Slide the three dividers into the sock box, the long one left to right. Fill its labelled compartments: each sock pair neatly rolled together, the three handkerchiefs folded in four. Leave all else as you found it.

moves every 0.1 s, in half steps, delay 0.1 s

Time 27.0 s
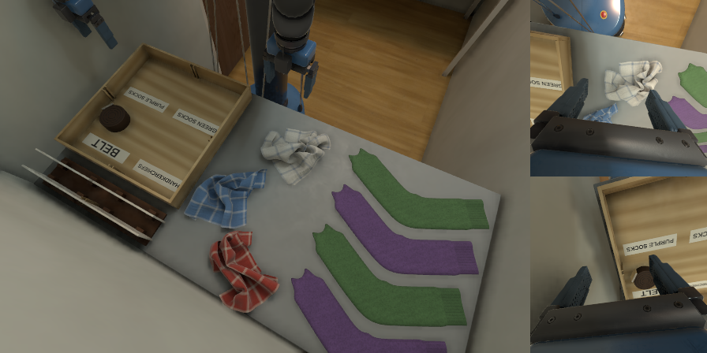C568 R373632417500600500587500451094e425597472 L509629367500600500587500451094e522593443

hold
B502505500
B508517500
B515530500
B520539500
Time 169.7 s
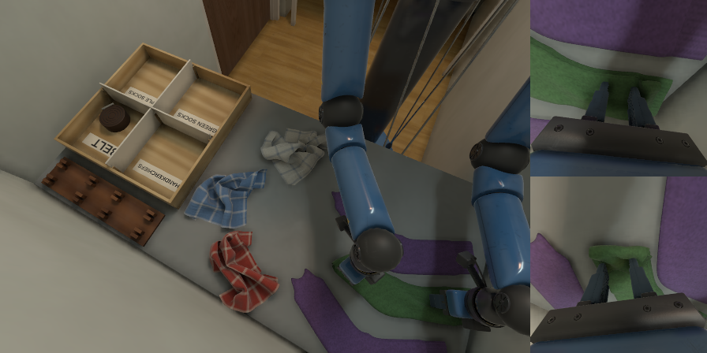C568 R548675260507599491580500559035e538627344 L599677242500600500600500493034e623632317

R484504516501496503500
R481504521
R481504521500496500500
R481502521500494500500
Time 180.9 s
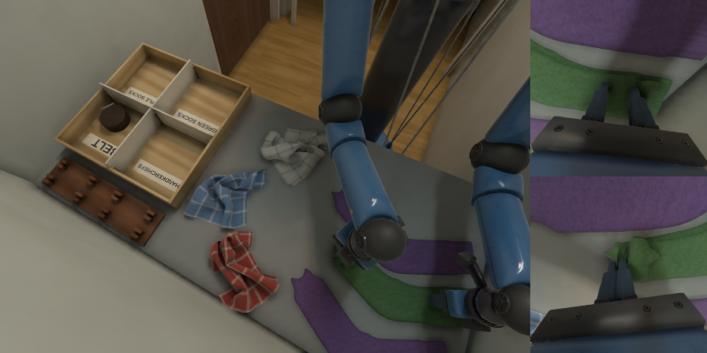C568 R543672272493599508565511424004e539627345 L599677242500600500600500493034e623632317

R513492485511500509500
R512494486511500509500
R512496486511500509500
R510500487512500511500
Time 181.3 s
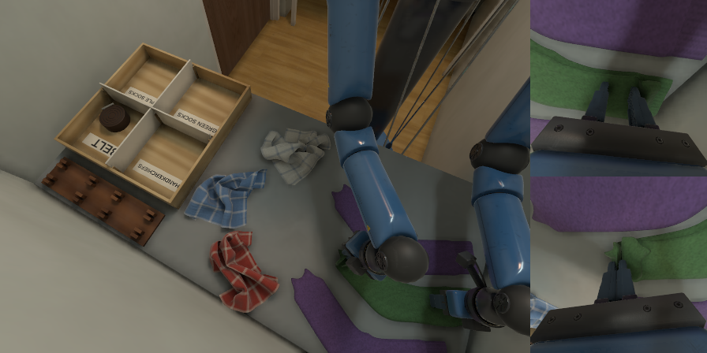C568 R546670269486598517564522426004e543621337 L599677242500600500600500493034e623632317

R510502487512500511500
R511504488512500511500
R511506488512500511500
R509508489513500510500
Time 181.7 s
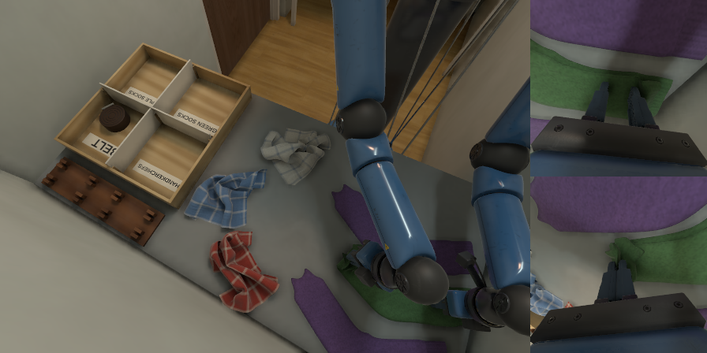C568 R548671267478594526561534429004e547613329 L599677242500600500600500493034e623632317

R510512487513500510500
R509512489512500511500
hold
R502500501502500501500
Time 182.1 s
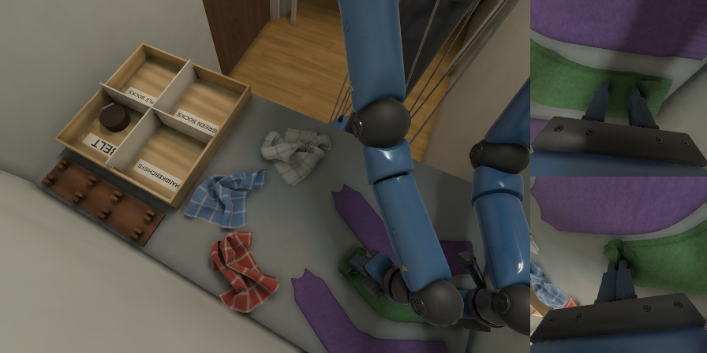C568 R550673264470589535558546432004e551600319 L599677242500600500600500493034e623632317

hold
hold
R500502500
hold
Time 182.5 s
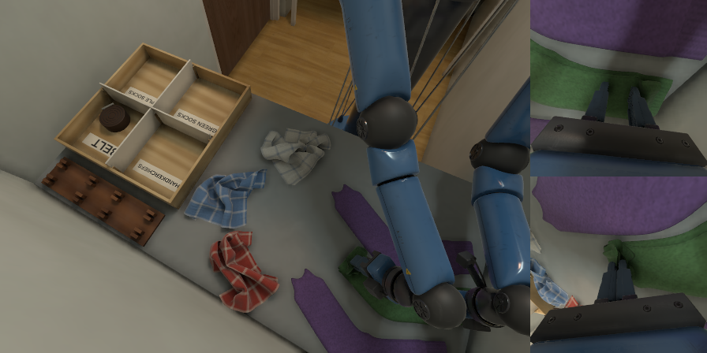C568 R550673265470589535558546432004e551601320 L599677242500600500600500493034e623632317

R501500498498500499506
R501500498496500495500
R501502498494500494516
R502502497492500493500
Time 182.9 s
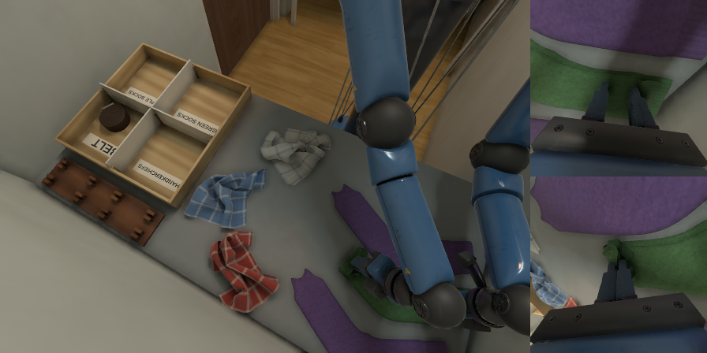C568 R550673264472590533559543431014e550604322 L599677242500600500600500493034e623632317

R505502496491500492505
R505502496489500491500
R506502494488500489505
R507502492486500488500
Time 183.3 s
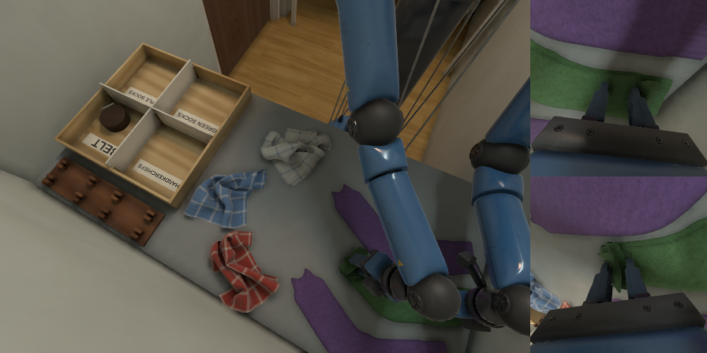C568 R551674263478594526561534428030e548610327 L599677242500600500600500493034e623632317

R509502489485500489500
R513500485485500489500
R515500481486500488500
R517502478486500488500
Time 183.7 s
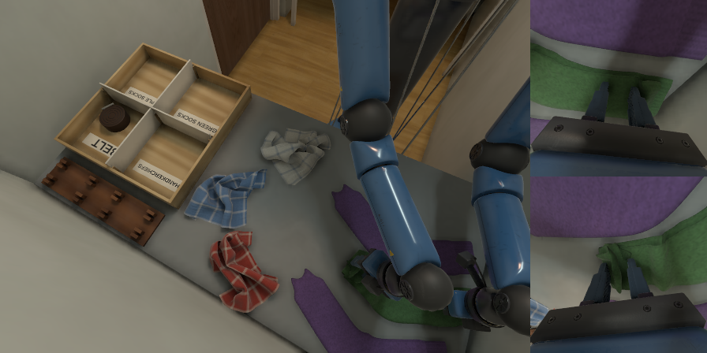C568 R553674260487598515564520425030e546614330 L599677242500600500600500493034e623632317

R519502479486500488500
R516500480486500488500
R513494485487500490500
R508484491487500490500
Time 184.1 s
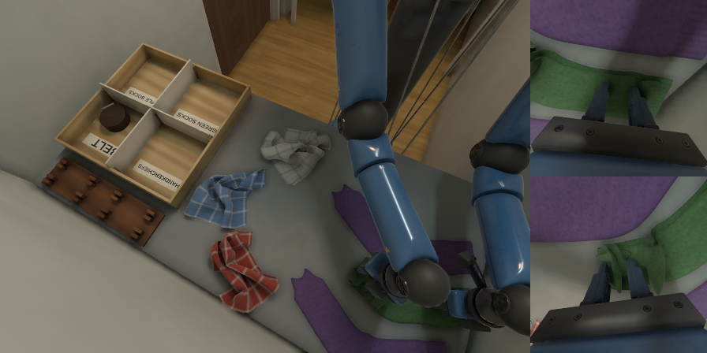C568 R557674256496600505565507424030e545616332 L599677242500600500600500493034e623632317

R506474494490500490500
R503466495489500491500
R499468502490500497500
R490474510493498505500 L500500500
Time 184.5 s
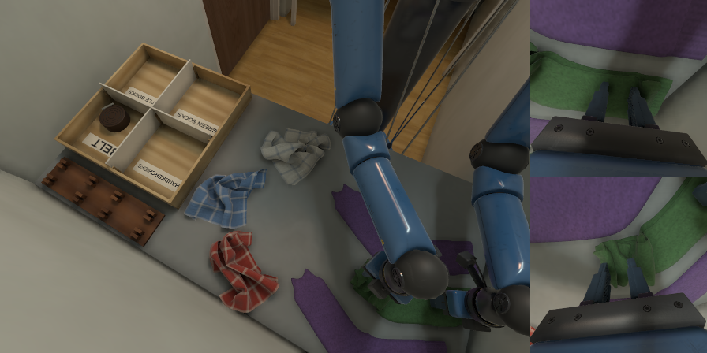C568 R558668255502600496565496424030e544620336 L599677242500600500600500493034e623632317

R476478521492496509500 L499498502
R465480537493496512500 L499496502
R453480549492496514500 L499492502
R445482558492496514500 L497490501
